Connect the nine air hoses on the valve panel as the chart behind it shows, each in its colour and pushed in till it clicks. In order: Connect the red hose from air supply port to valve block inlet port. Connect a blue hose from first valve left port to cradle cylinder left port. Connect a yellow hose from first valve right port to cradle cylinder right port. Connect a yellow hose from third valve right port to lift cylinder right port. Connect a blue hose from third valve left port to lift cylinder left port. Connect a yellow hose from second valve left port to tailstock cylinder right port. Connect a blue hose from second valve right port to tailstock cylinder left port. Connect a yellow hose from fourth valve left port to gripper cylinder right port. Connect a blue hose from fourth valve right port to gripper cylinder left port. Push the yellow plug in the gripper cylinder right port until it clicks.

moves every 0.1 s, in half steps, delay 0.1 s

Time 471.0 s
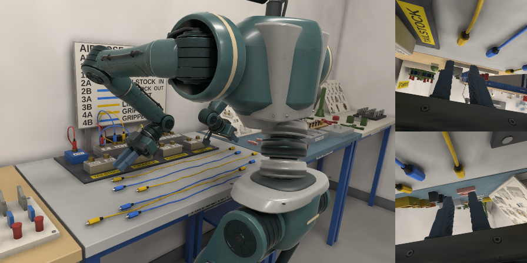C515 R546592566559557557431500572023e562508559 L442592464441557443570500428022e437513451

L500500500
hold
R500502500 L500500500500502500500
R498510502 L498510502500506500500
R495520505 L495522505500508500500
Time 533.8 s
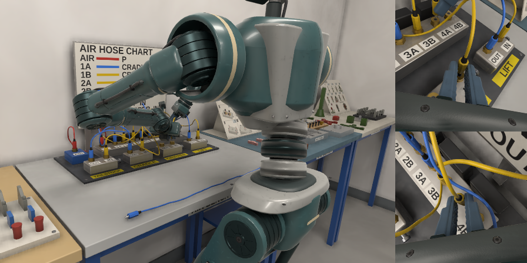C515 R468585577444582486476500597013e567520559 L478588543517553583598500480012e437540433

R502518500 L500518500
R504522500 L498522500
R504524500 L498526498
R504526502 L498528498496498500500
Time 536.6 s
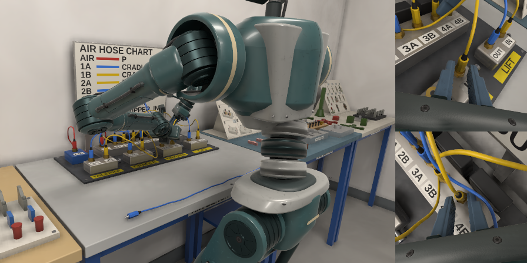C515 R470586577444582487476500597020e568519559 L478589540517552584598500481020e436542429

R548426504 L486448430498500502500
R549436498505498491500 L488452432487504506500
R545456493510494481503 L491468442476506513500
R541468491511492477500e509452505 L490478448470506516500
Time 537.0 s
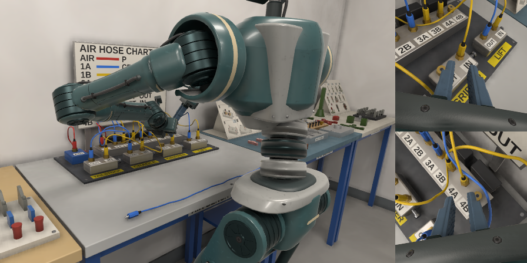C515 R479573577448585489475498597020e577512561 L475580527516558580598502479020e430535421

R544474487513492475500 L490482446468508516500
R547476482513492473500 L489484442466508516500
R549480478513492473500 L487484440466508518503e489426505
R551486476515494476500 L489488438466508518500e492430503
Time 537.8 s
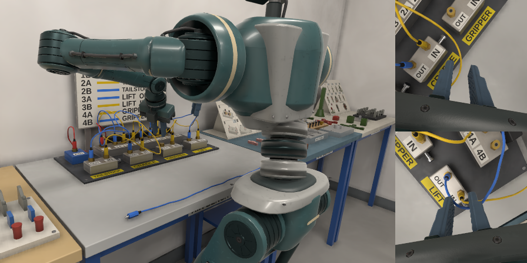C515 R501565566485599504462490592023e583497562 L469574501503591542592514464023e424506421

R566506458513492475500 L487502424466506518500
R566510456513492475500e506486499 L488504420466508516500
R566512454513492475500e498484498 L488506418466508516500
R569516450515494474500 L488510418466506518500
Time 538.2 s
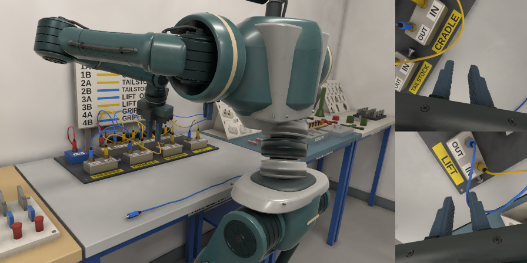C515 R515567556503599514455489588023e586494561 L466574484492598520588516455023e424499419

R571518450515494474500 L490512416466506518500
R571520450513492473500 L490512414468508518500e503488506
R571522448513492473500 L490514414468508518500e503488510
R569524450513494475500 L492516416466508518500
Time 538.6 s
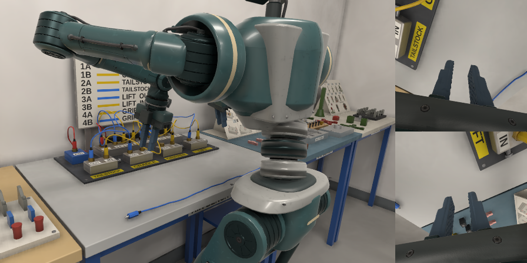C515 R531572545521594525448489585023e584493561 L464576465479598497583516447023e424496419

R566526452513494475500 L492518416466506518500
R566528452513492475500e446516495 L494520417468506518500
R564526453513492475500 L496520419468506516500
R562526457513492473500 L498520421468508516500
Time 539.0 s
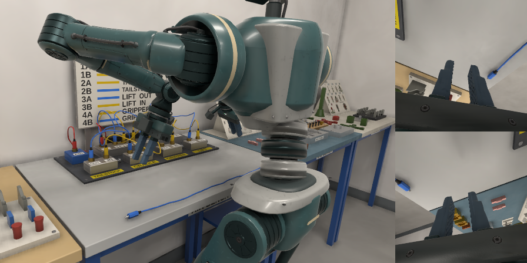C515 R546578534537586536441491580023e575496561 L462580447465590475578513439023e425497423

R559526459513492473500 L499520423468508516500
R555526460513494475500 L503520430468506518500
R551526464513494475500 L504522434468506518500
R546524469515492476500 L504520438468506516500
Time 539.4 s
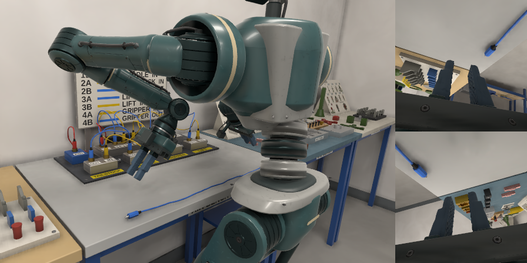C515 R558584524550573547436495576023e560505559 L462584430451576457573508432023e427504431

R542522471513492475500 L505520444468506516500
R540524473510496481500 L508522449474506513500
R535526474508498487500 L512524455483504508500
R525522479503498492500 L512522467491502505500
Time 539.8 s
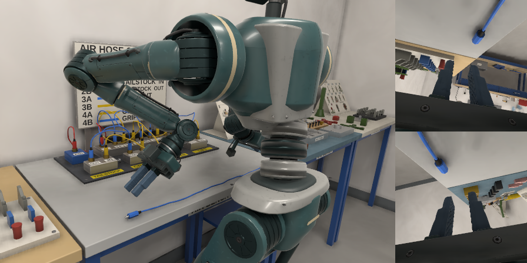C515 R568589518559559555432499573023e549519553 L463589418441559445569501427023e431516439

R516518486 L510518481
R509512493 L507510491
hold
hold
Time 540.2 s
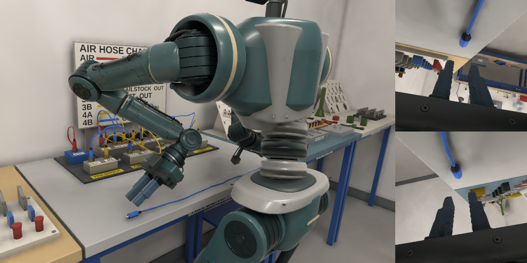C515 R571592515560557556431500573023e547525550 L465592414440557444568500427023e433522441

hold
R500510502 L500510502
R498522502 L500522504
R498530502500502500500 L500530504
R500532502e497514492 L500532502
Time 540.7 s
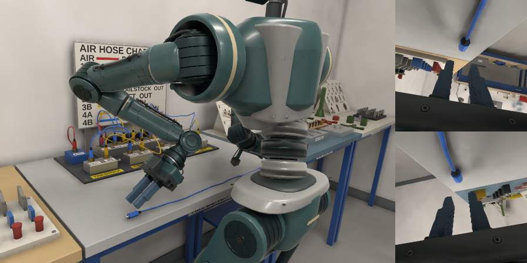C515 R570595515560558556432500573023e547527550 L465595414440557444568500427023e434524441

R500530500e493512491 L500528502
R500524500 L500524500
R500516500 L500518500
R500510500 L500510500
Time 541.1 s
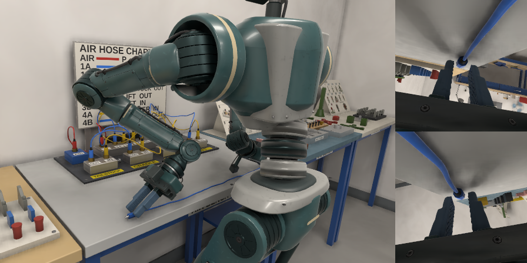C515 R570602515560557556432500573023e546530548 L464601415440557444568500427023e435528441

R500506500 L500504500
hold
hold
R500504500500500500477 L500502500500500498477
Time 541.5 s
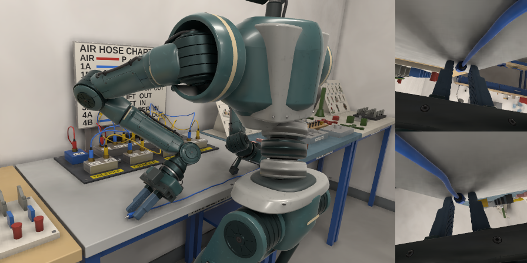C515 R570602515560557556432500573022e546530548 L464602415440557444568500427023e435528441

hold
hold
hold
hold
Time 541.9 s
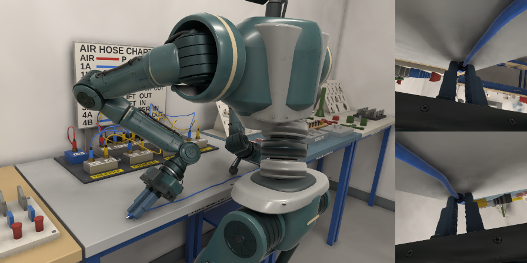C515 R570602516560557557432499573012e546531547 L465602415440557444568499427012e435528441

hold
R500488500 L495488505e499486506
R493472505496502501500 L493472511504500500500
R480456516493504511500 L491454523513496496500
R469446522489508521500 L489444539521490493500
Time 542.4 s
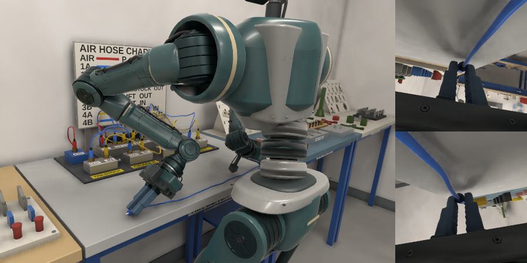C515 R569598517559559555433500574012e548524551 L464598417441559445568501427012e433522441

R458442531487510527500 L487442553528486489500
R449444538486510531500 L486442565532486488500
R440446545486510531500 L487444575532486488500
R435446551484510528500 L490446581531486490500
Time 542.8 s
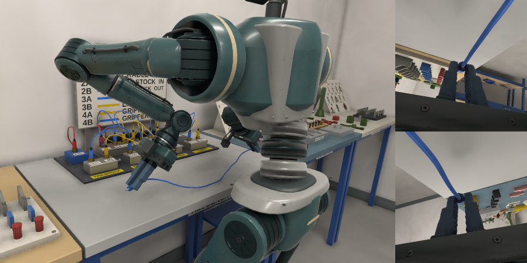C515 R560587523550574545438494578012e559509558 L461587427451573453575508435012e427507433

R431448554484510528500 L491448590531486490500
R427452555486510529500 L493450594529486490500
R424456557487508527500 L497454594529486490500
R424460559487508527500e551472498 L498458597529488490500e502468496
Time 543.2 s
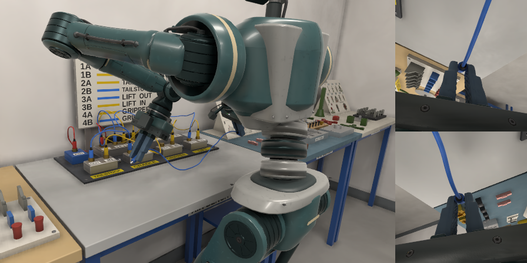C515 R543574537533589532447490584012e581493561 L460574449464588469584516448012e426494425

R422462561486510529500e539480497 L500462599529488490500
R420464561486510529500e527488497 L502464599529486490500
R420466561486508529500 L504466601530486488500
R418470562486508529500 L505470603532488488500
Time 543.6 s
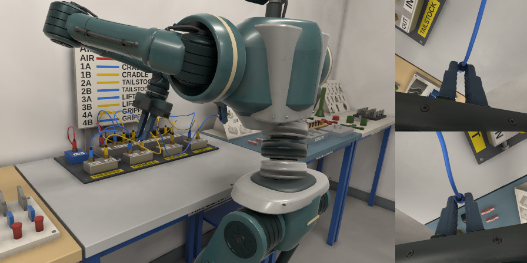C515 R526565551515597520455488589012e587490560 L461565471474596486590518461012e427490427

R418476562486510529500 L508476602531486490500
R418480560486510531500 L510480602534486488500
R420486559486510531500e488510503 L510488600534486488500e505508523
R423492555486510531500e482512502 L510494596534486488500e507508525
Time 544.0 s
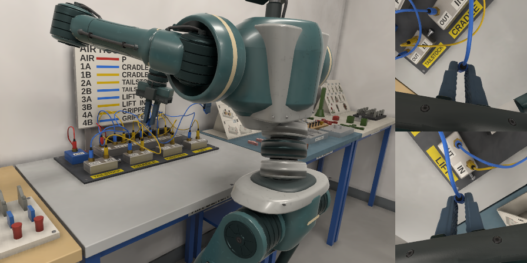C515 R510560563496599511463489592012e587491561 L462560491483598504595518473012e428491430

R425500549486510531500 L513500590534486488500
R430508544484510530500 L512506584534486488500
R435512536484510530500 L511516576532484488500
R442520531486510531500 L512522570532484488500
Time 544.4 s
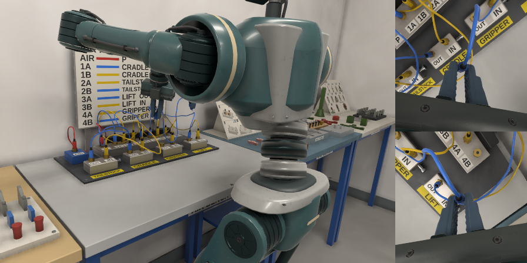C515 R492559576471596500474492596012e581498562 L466560514491595530599512490012e429496437

R448528526486510531500 L511528562534486488500
R453534520484510530500 L508536553534486488500
R456548513487510527500 L506550547529488490500
R461560509489508521500e484542496 L505564541521490491500
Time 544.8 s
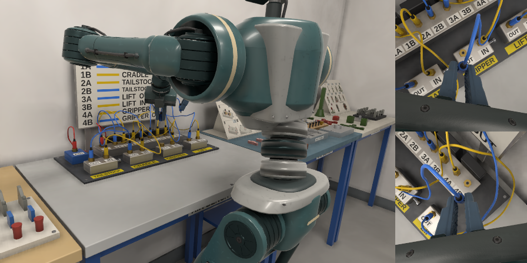C515 R482563582452587493481497598012e580505562 L468566526495587549600505502012e430503438

R471568505495504511500 L502574531513494496500
R480570500 L502574520e514544518
R486556496 L503558512
R494534497 L501536506
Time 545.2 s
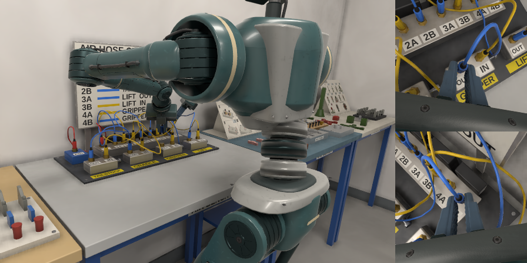C515 R475577584443582491485500599012e575514561 L468580533496582557600500507012e432515441

R498516500 L500516500
L500506498
hold
hold
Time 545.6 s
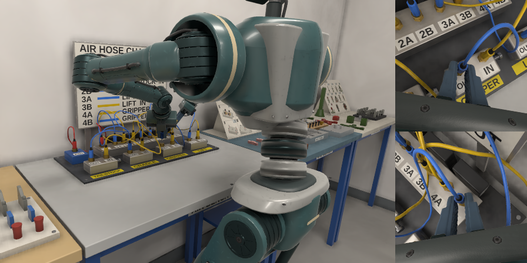C515 R474582584443582492485500599012e573516560 L468585534496582557600500507012e433518442

R502506498 L500502500506500499500
R502510498 L498504500510500499500
R502508500 L498504500508500501500
L500506500
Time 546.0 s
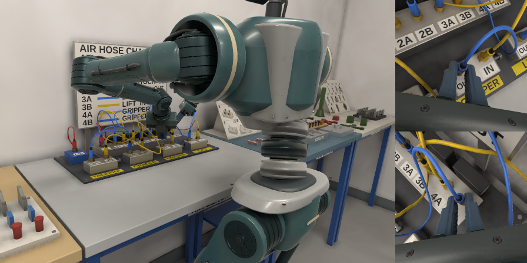C515 R475583583443582492485500599012e573517560 L468586534496580560600500507012e432519440

R500506500 L500508500
R500512500 L500510500
R500516500 L500514500
R502516500 L500518500
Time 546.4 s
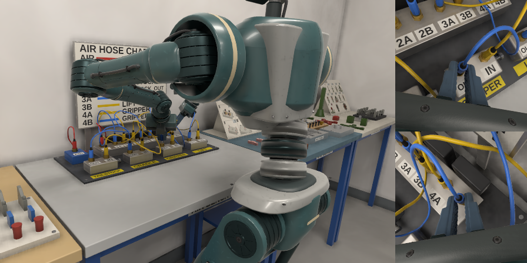C515 R475585584443582492485500599012e573518560 L468588534496579562600500507012e433521440

R504520499 L500520498
R504524499 L500524498
R504524499 L498526498
R506526499 L498528498
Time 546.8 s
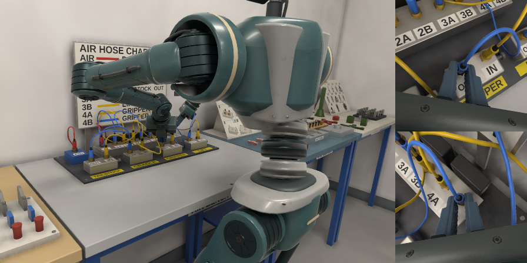C515 R475587584442581492485499599012e573520560 L468589534495577563600500507012e433523440

R506530499 L499530496
R506532499 L500530496
R506532499 L499528496
R506526499
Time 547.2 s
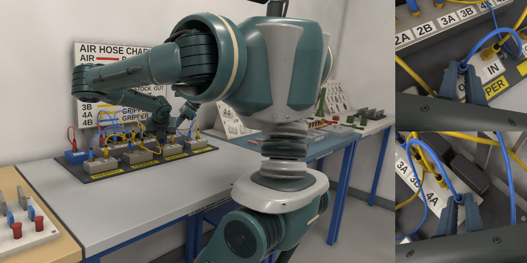C515 R475588584441580492486499599012e573521560 L468590534495577564600501507012e433524439

R506522499 L498524498
R504516499 L498520498
R504510499 L500514500e501490508
R504506499 L500510500
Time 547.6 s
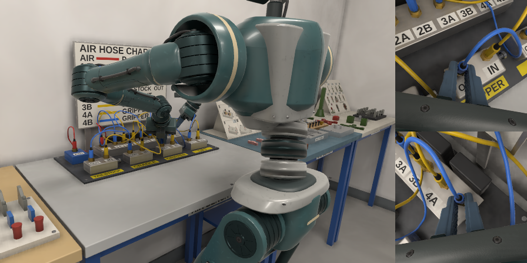C515 R475588584442581492486499599012e573521560 L468590534496577564600500507012e433524439

L500508500
hold
hold
R500500500500500500500 L500500500500500500500
hold
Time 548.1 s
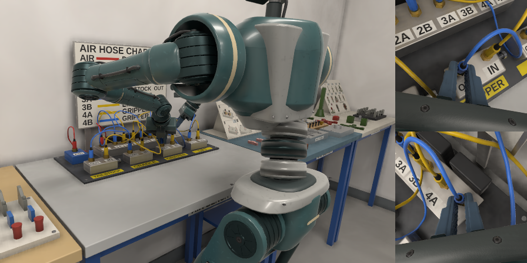C515 R475588584442581492485499599012e572520560 L468590534496578562600500507012e433522440

hold
hold
R500500500500500500510 L500500500500500500510
R500500500500500500508 L500500500500500500507
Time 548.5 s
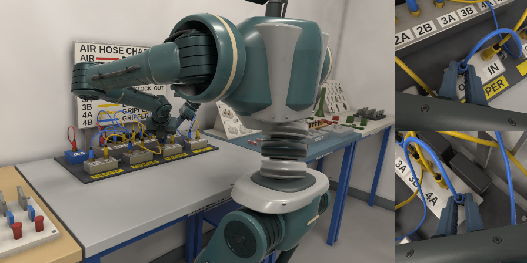C515 R475588584442581492485499599012e573520560 L468590534496578562600500507012e433523440

hold
hold
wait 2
R510492501498500498500 L501494492498500500500
R520478502 L504484482
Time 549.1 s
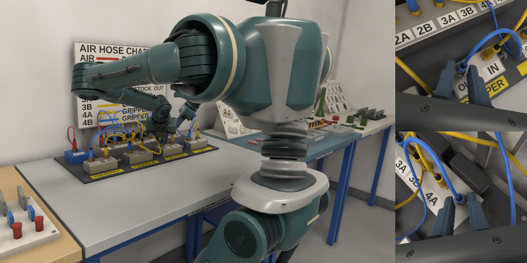C515 R475588584442581492485499599020e573520560 L468590534496578562600500507019e433522440

R534450504 L510462471498494500500
R544428503500498500503 L516446468498488498500
R550418500 L523448477496480498500
R551418494e564456504 L528458487496472500500
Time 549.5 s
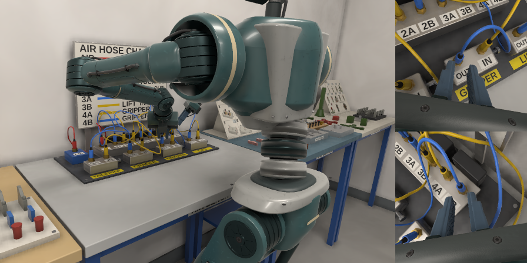C515 R482578584443582492485500599023e581515561 L470582528494579561599499511019e431519437

R554422486e564456500 L532472502496470500500e519490545
R557428475 L531482512496470500500e529496556
R563440463 L528494520496468500500
R568452454 L525504525496470500500
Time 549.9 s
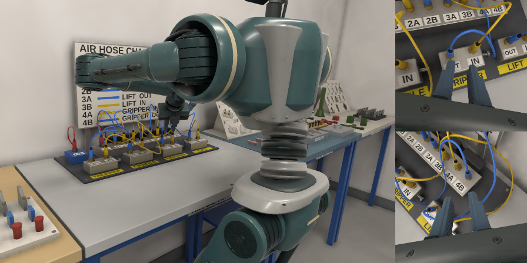C515 R494560581443582492485499599023e596506561 L477575528481580556594500533019e435517446

R571466446 L521512527496474500500
R572478440 L513518526498478498500
R571488434 L507522525
R569498434 L501524524500498500500
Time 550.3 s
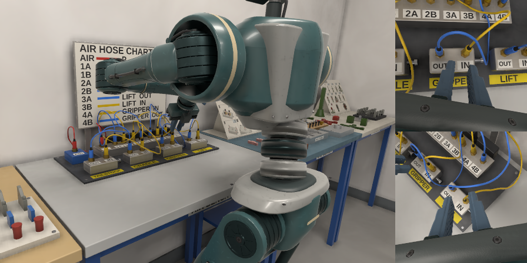C515 R511552567443582492485499599023e618503553 L481578534470582549585500553019e445522457

R562504439 L500524520
R553508446498500500500 L496520516
R537508460 L497514510500500500500
R521506476 L497508506
